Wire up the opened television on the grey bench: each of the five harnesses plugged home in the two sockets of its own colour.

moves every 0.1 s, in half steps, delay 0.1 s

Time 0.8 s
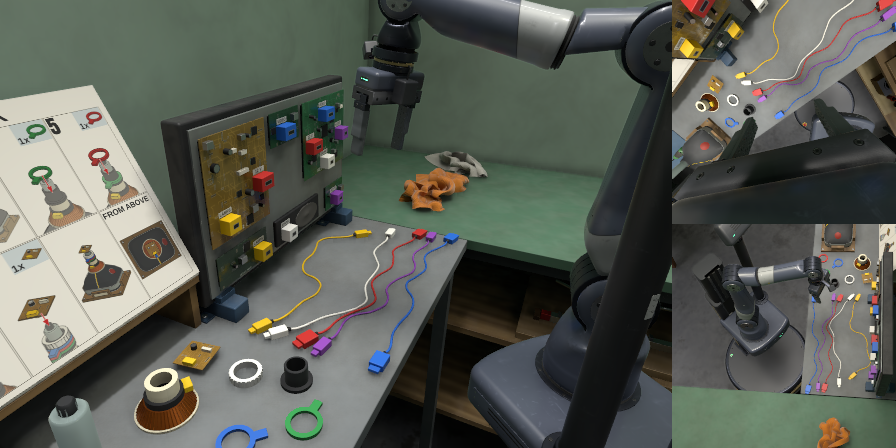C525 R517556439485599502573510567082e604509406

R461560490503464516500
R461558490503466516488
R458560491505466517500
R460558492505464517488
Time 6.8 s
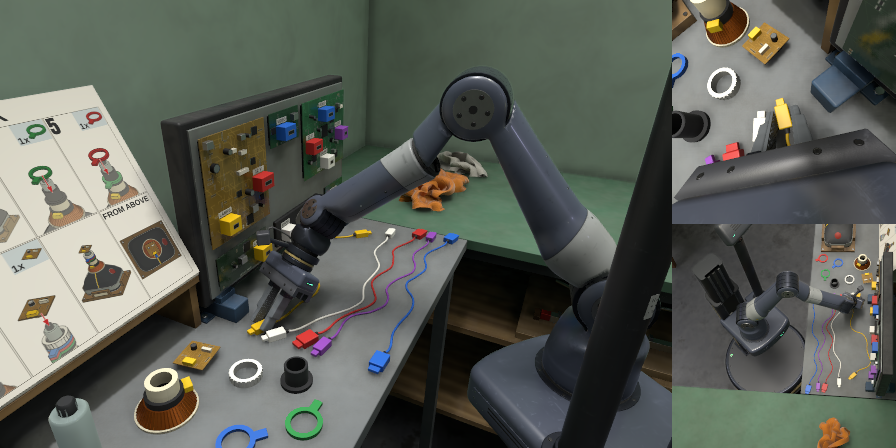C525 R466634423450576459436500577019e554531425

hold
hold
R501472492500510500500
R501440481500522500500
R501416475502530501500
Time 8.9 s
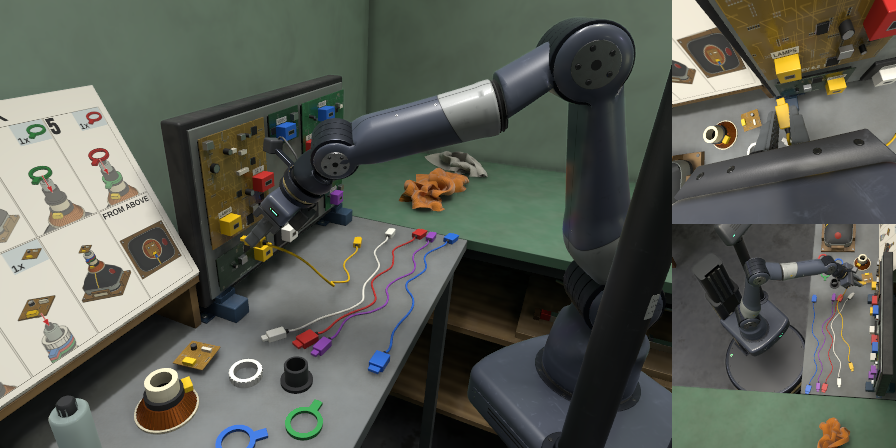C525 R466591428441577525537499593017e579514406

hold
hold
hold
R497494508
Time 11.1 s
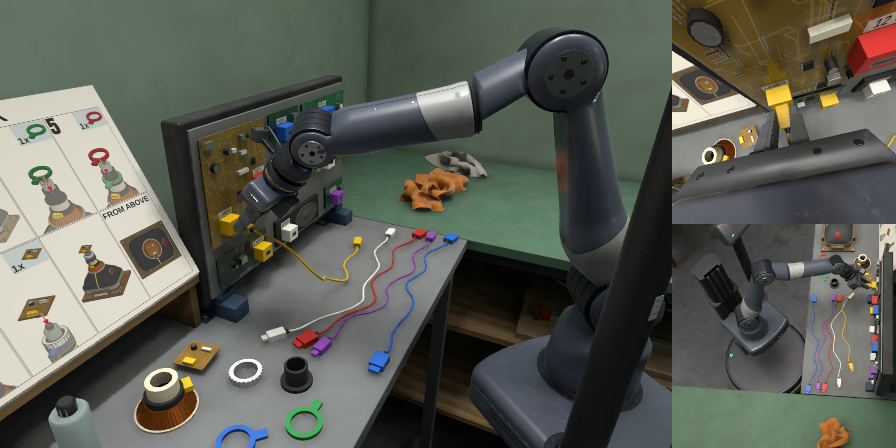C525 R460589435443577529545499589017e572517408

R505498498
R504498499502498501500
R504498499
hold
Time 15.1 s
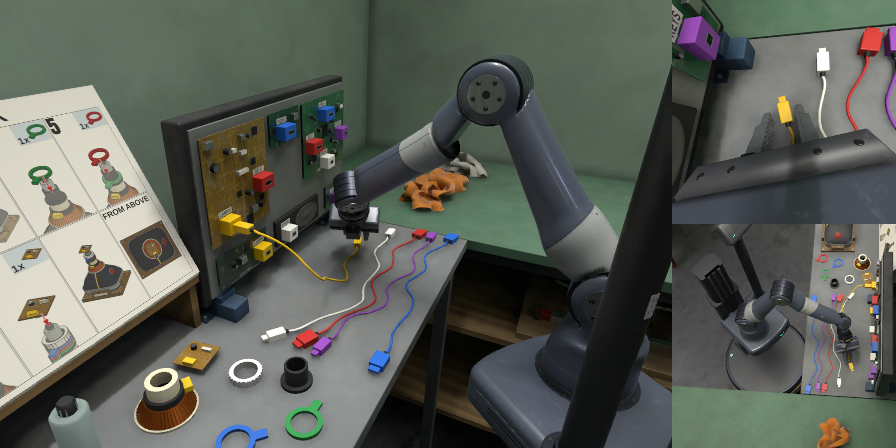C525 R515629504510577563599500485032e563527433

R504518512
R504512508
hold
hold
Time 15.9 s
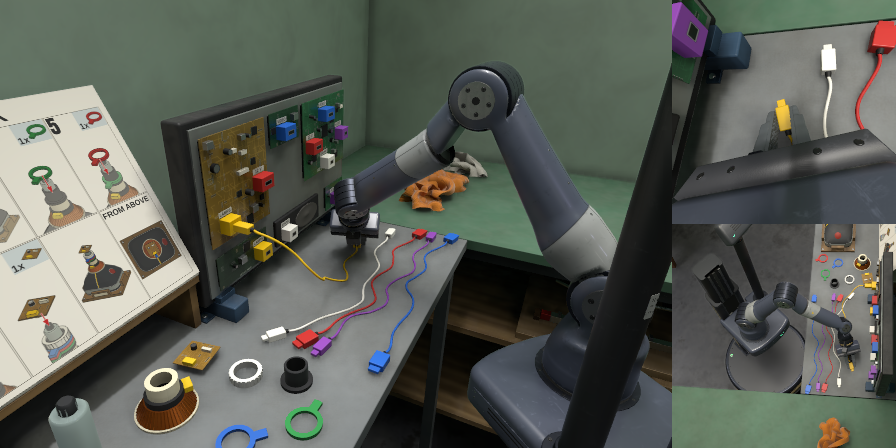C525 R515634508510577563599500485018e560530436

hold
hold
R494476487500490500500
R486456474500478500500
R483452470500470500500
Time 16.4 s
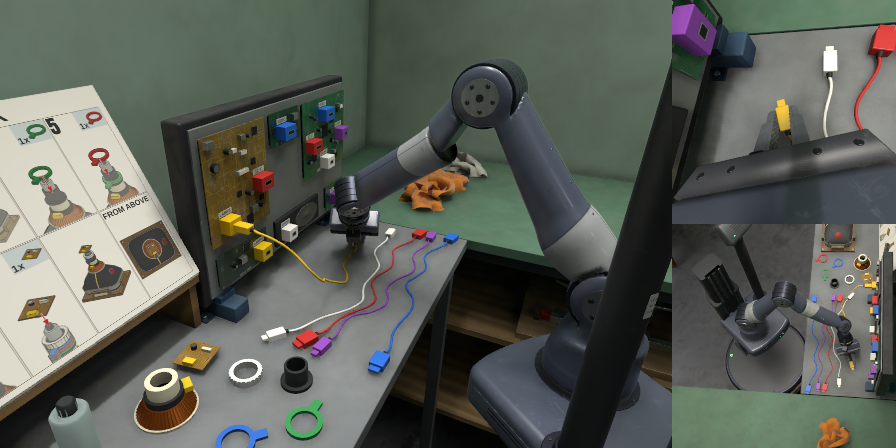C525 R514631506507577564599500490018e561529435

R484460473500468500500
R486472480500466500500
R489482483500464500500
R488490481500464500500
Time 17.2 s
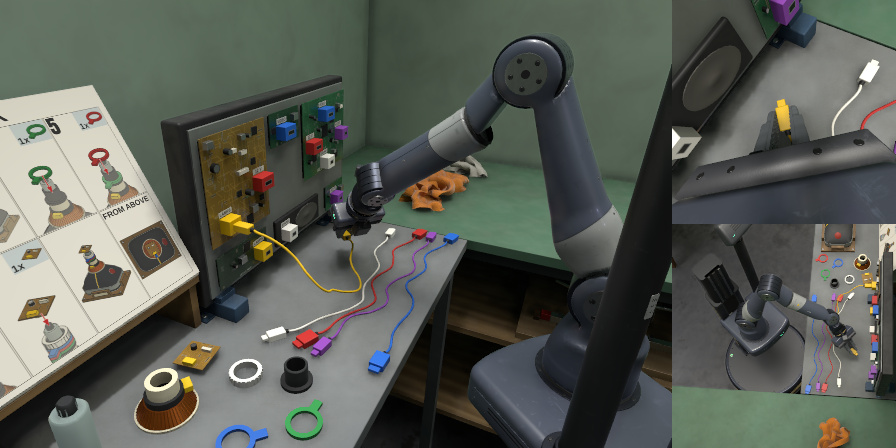C525 R505622493474577559591499541018e573519427

R452484423500466500500
R451484418500464500500
R450484420499464502500
R450484422499464502500
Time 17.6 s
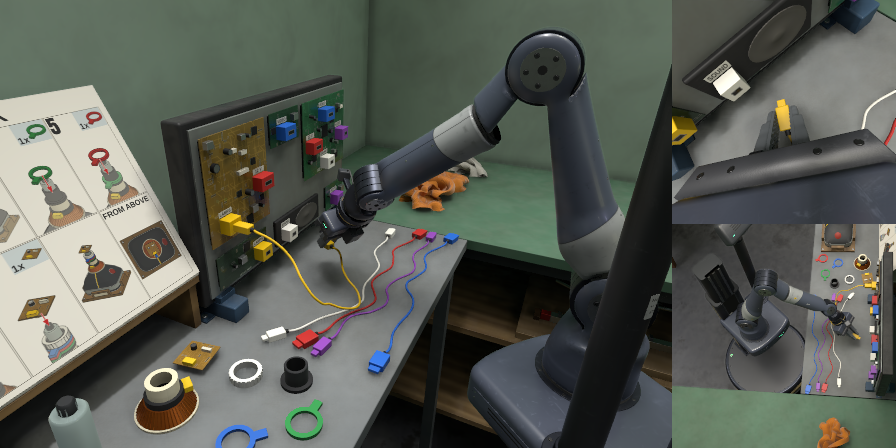C525 R495620479461577551579499561018e575517421

R447486423500464500500
R445488424500464500500
R446490427499466502500
R452492440499470502500
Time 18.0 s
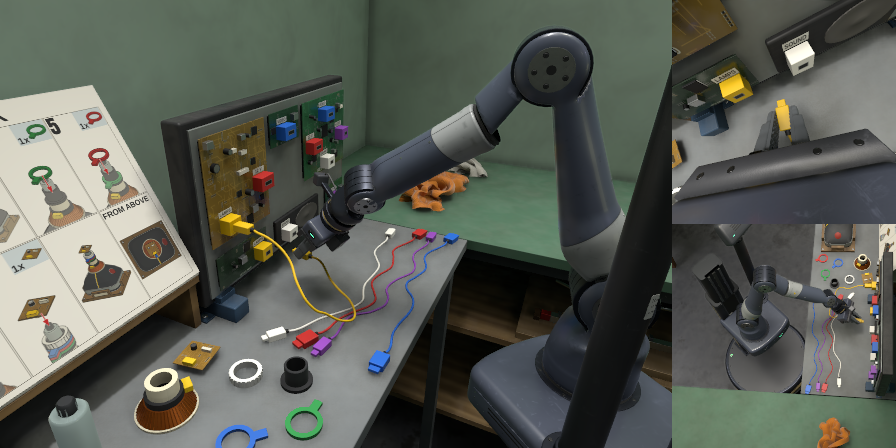C525 R482616460447576537557499582018e574517416

R461494454500476500500
R480498473
hold
R502498501
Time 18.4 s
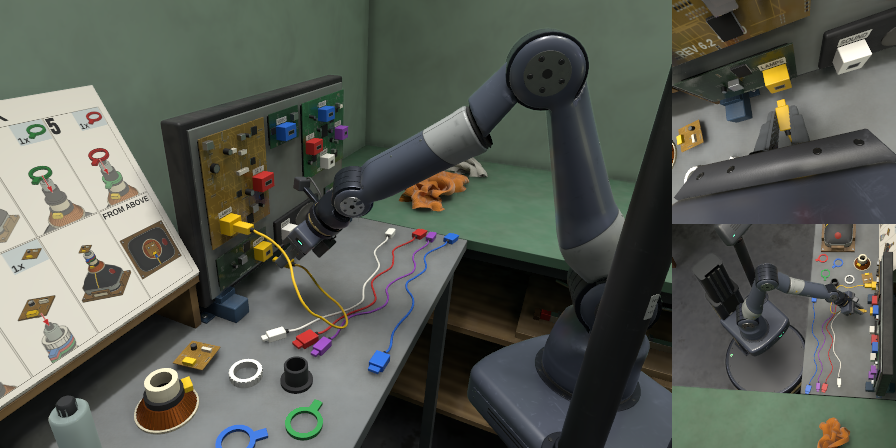C525 R475616451443576530546500589018e572517415

hold
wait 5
R497490509
R490484516
R489488513
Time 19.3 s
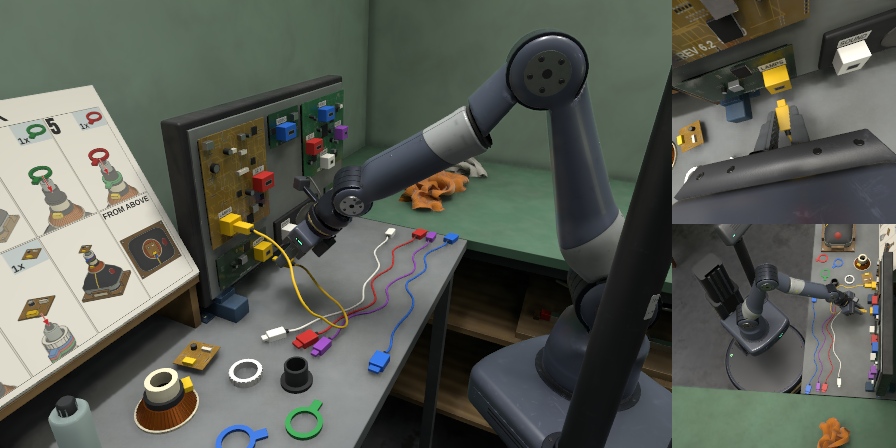C525 R475616452443576530546500589018e572517415

R488496509
R481498510
R476500513501498503500
R473500516502498505500
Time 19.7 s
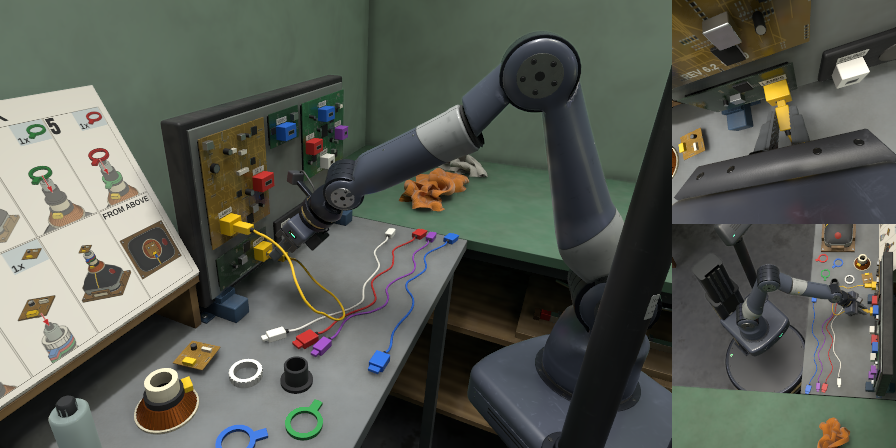C525 R471614455443577530546500589018e570519416

R470502517502500507500
R473502516
hold
hold
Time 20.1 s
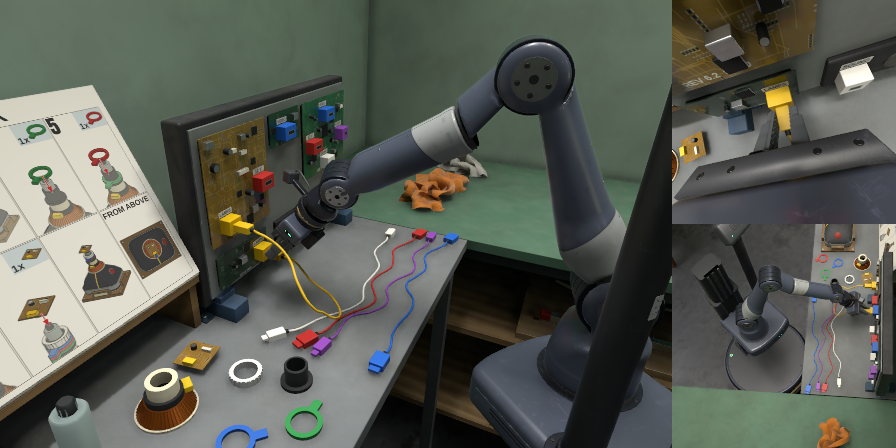C525 R469614456442576529545500589018e568520417

R491500507501500503500
R502498501500500500500
R504498499
hold
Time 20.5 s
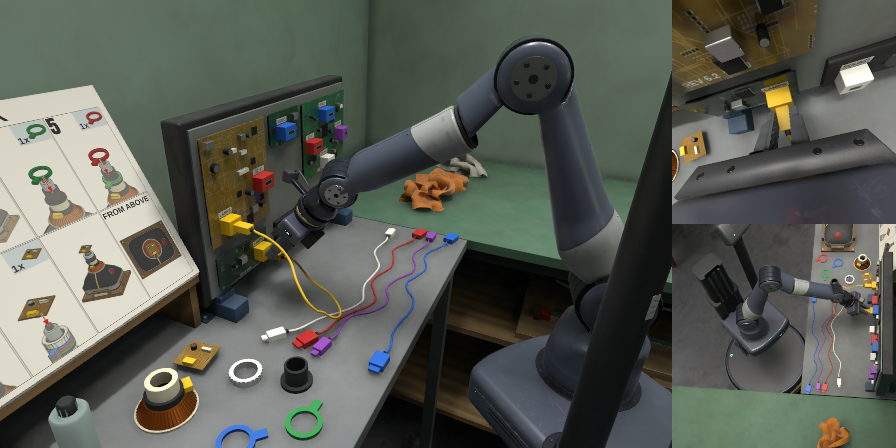C525 R469614456443577529545500589018e569519417

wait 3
R504498499
hold
hold
R503498499
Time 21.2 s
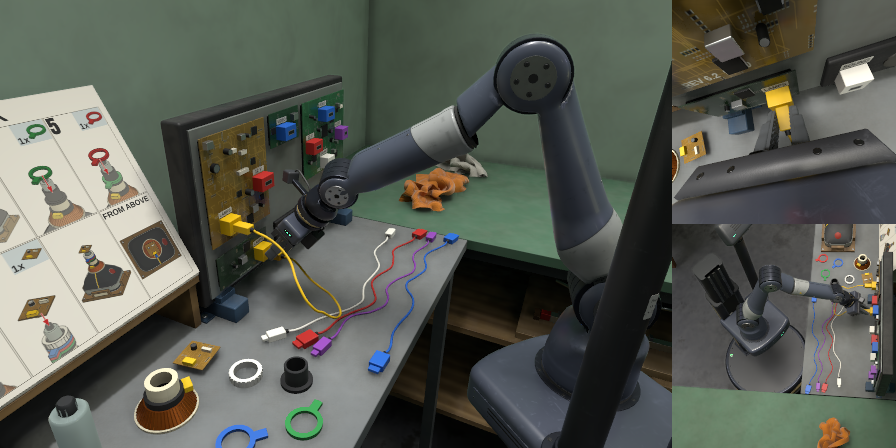C525 R469614456442576529545500589018e569519417

hold
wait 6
R503498499500500500512
hold
hold
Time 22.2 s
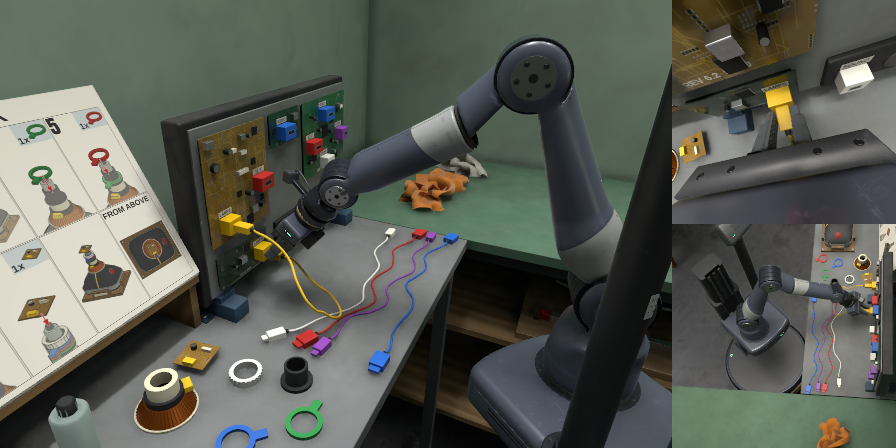C525 R469614455443576529545500589026e569519417

R502498501
R504492499
R520470492
R538452490500502500500
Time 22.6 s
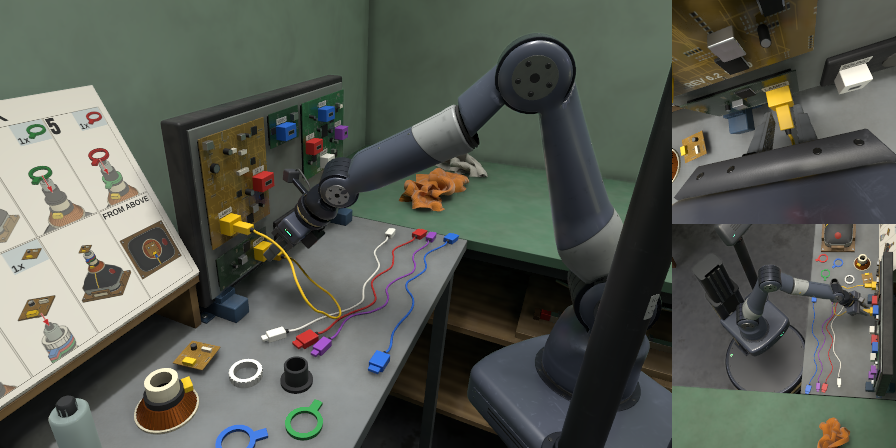C525 R470613455443577529545500589030e569519417

R552466510500512500500
R555490535500522500500
R559502549500528500500
R563502555500534500500
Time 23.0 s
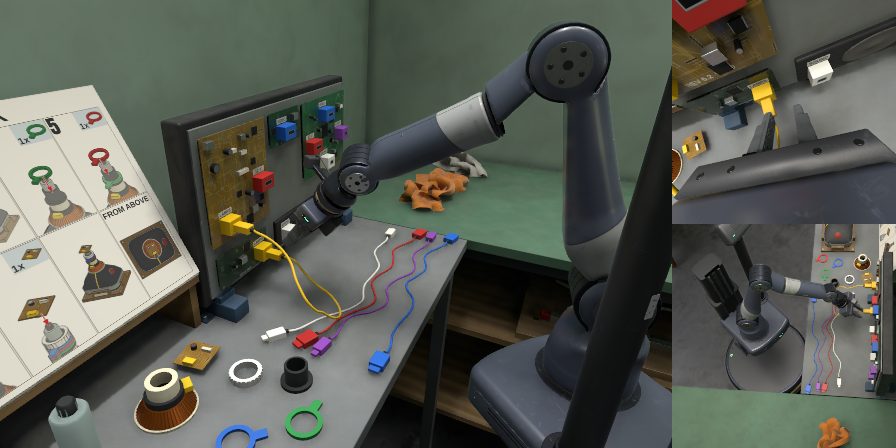C525 R479607458445576534552500585030e578515414

R558502551500536500500
R552502544500536500500
R542504537500536500500
R535506532500538500500
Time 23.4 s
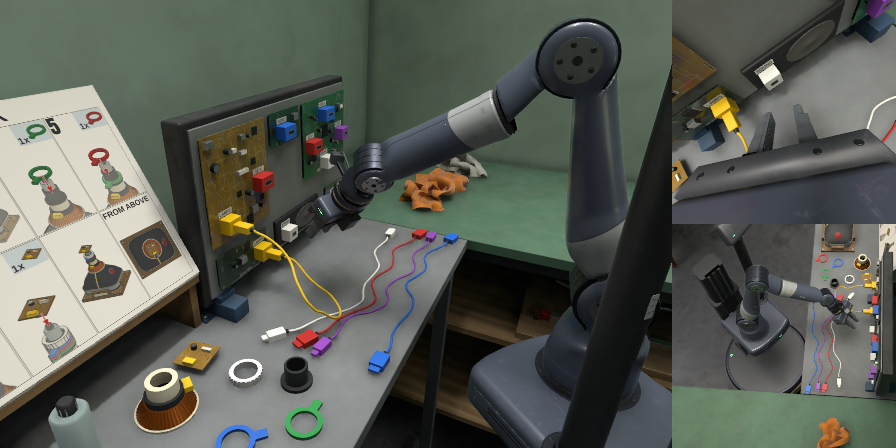C525 R492608469457576548575500566030e582514415

R530510530500536500500
R531512532500536500500
R537512539500536500500
R543514545500536500500
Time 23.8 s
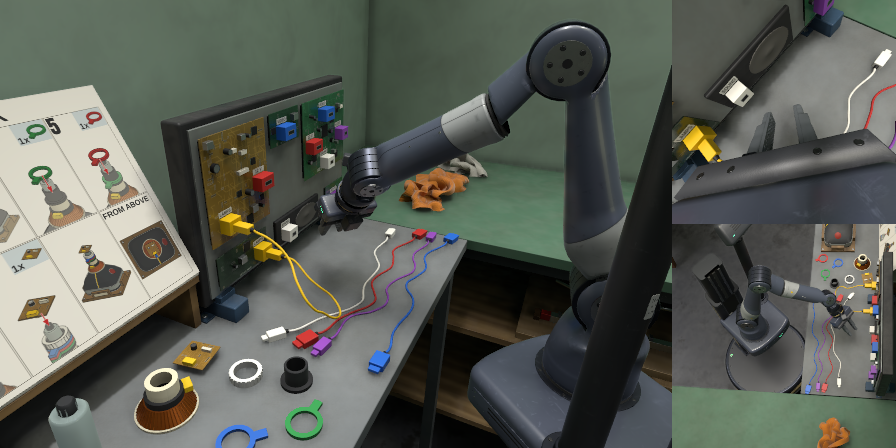C525 R499610476472576558590500543030e579515416

R548518554500534500500
R553520560500534500503
R558522564500536500500
R558522564500536500500
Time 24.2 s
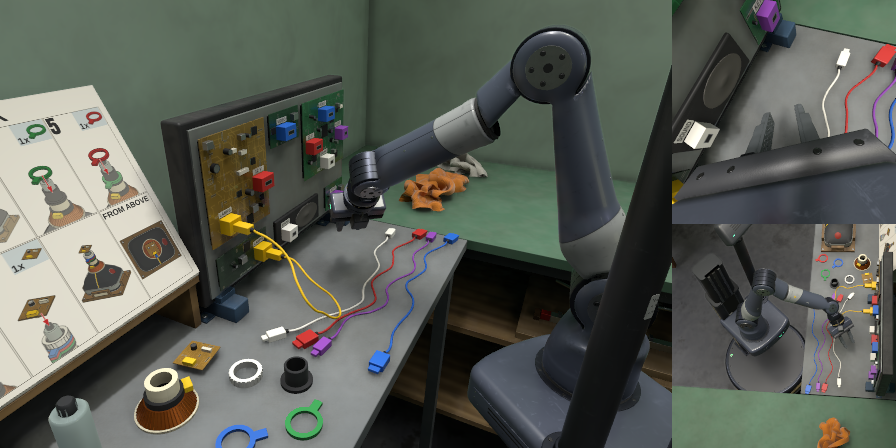C525 R510615489488577563598500518033e576516420

R560522564500536500500
R558522562500536500500
R559524560500536500500
R556524557500534500500
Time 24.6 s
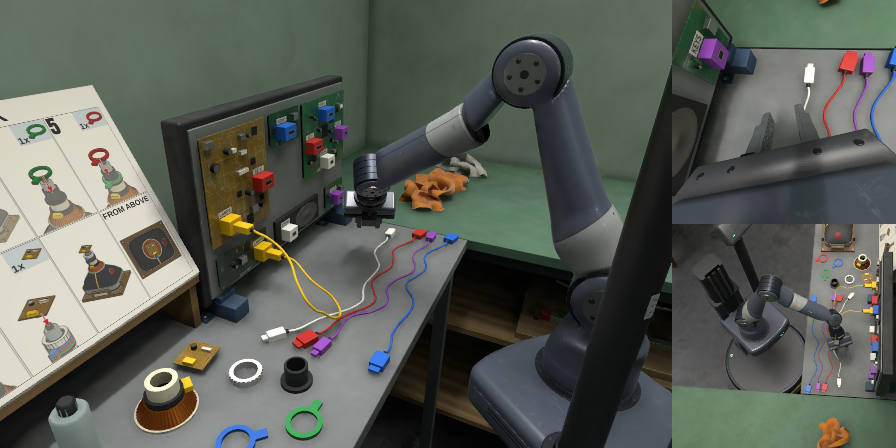C525 R522620502506577564600500490033e573520427

R552520551500534500500
R546518544502534501500
R535514532502530501500
R525508520500522500500
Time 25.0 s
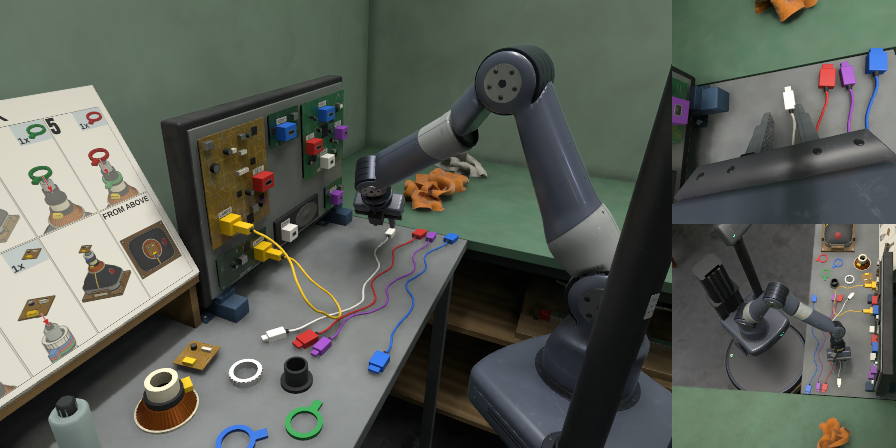C525 R532624512521577561595500468033e570524435

hold
R506498502
hold
hold
hold
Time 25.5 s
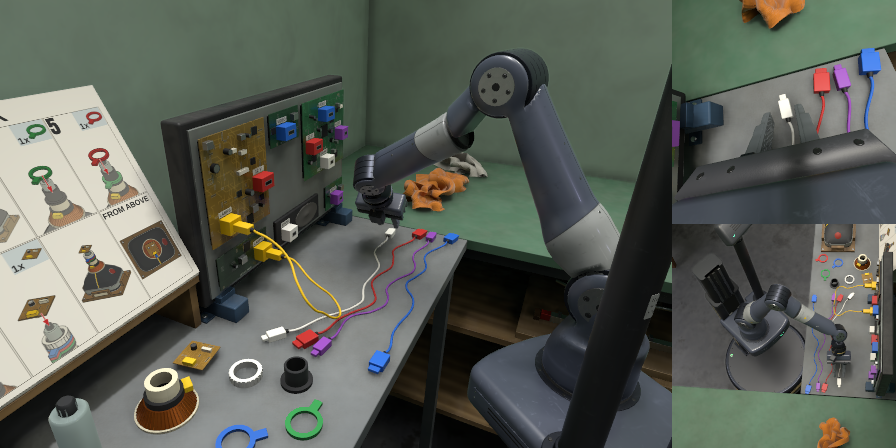C525 R535625515527577558591500459033e569526438

hold
R500500500
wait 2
R502502501
R507516509
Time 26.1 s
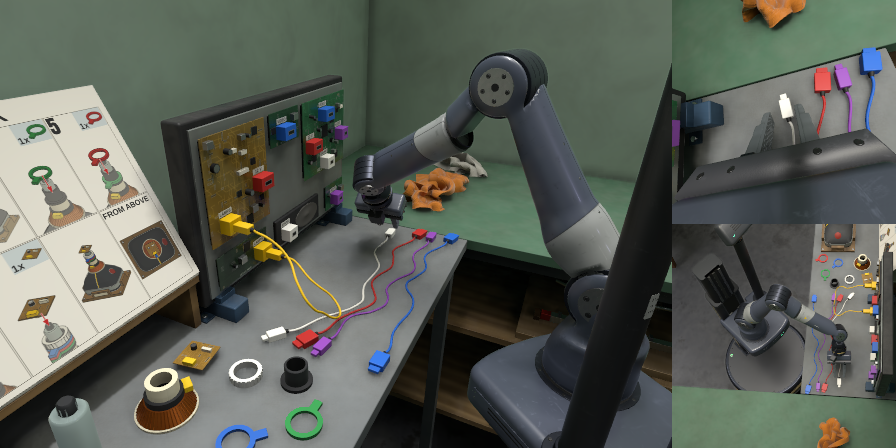C525 R534625515527577559591500459033e569526438

R512532519
R514534520
R510528514
R507518509
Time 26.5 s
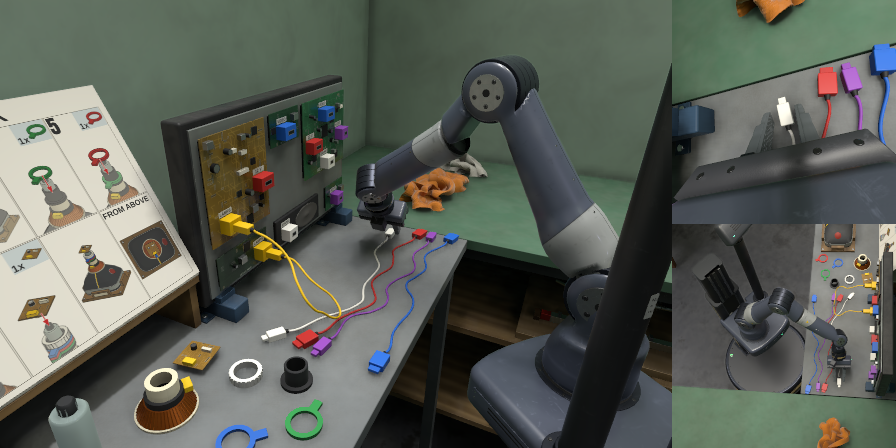C525 R536632519527577558591500459033e567529442

R504510506
R503504503
hold
hold
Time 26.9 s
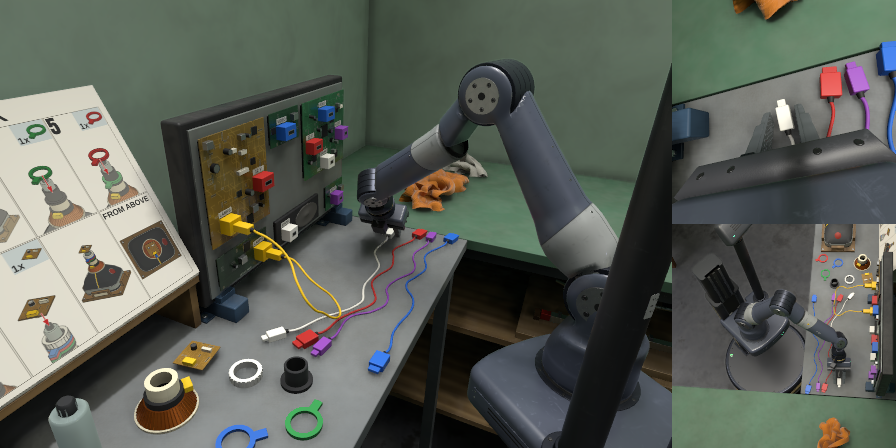C525 R537634520526577559591500459033e566530444

R503498499500500500467
hold
hold
hold
hold
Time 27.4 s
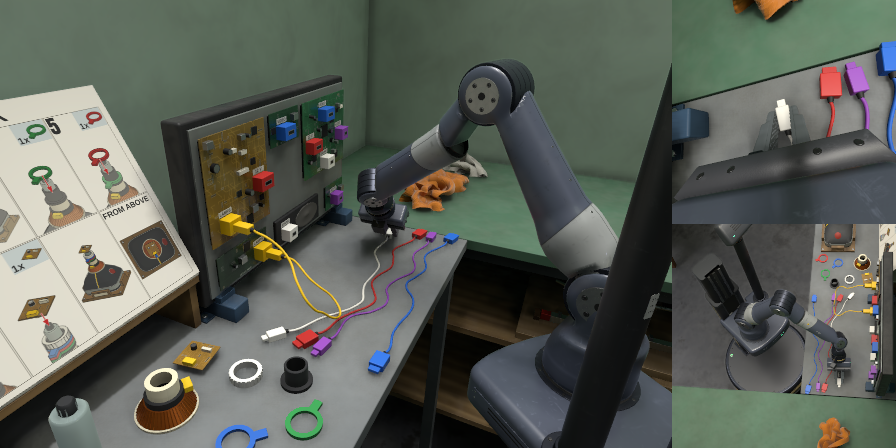C525 R537634520527577558591500459018e566530444

hold
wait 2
R499466508500488500500
R496432516500476500500
R496410522500468500500
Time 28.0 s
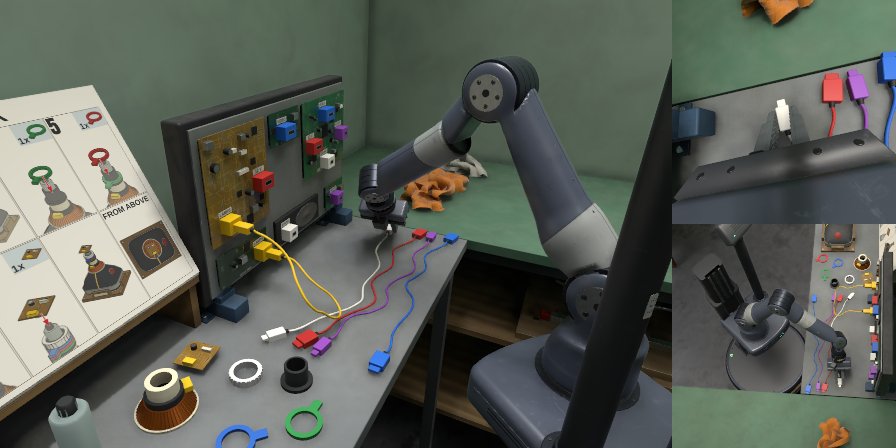C525 R537630521523577560593500464018e568529443

R495400530503464499500
R494396534503462499500
R495392538501460498500
R497396537501460498500
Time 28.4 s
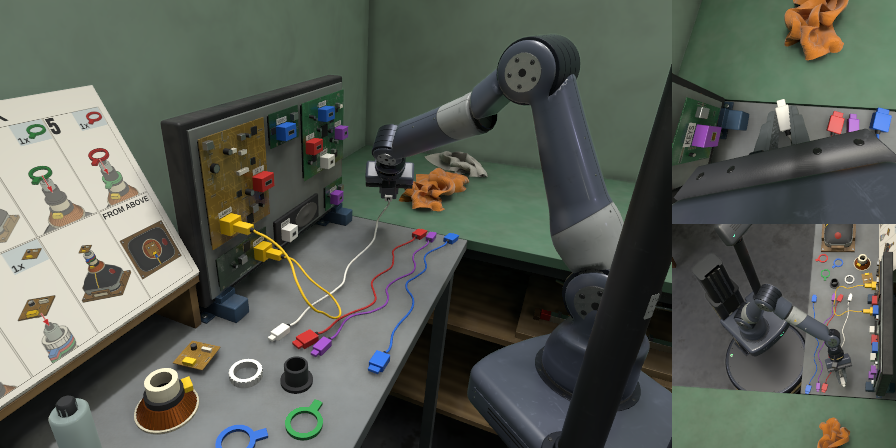C525 R535608528506576564600499491018e579520437

R498402535503462497500
R498414533503462497500
R498426529501460498500
R500438523501460498500
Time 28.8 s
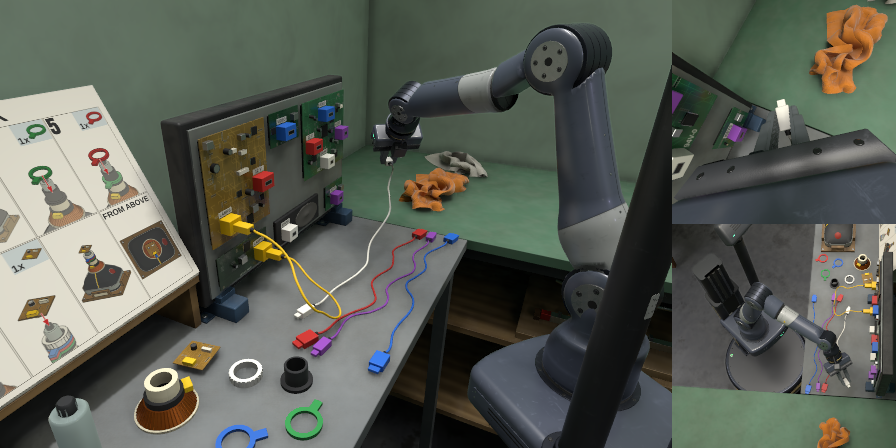C525 R534590535491576565599498516018e587516433

R500454517501460498500
R497472509501460498500
R492484497500460500500
R482494481500460500500
